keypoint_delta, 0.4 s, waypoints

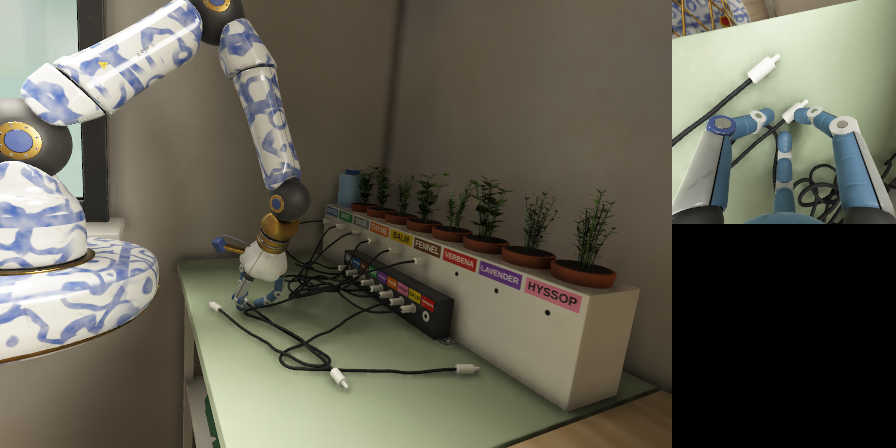R -157 302 755, -33 88 34, 40 -20 90, 26, tips 0 -21 146, 19 11 147, -18 11 146. Base. Camera 321, 1 17 99, 100 -8 0

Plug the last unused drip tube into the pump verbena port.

R500501500510495522492505479t500521498i512507500m514491498 B500500500
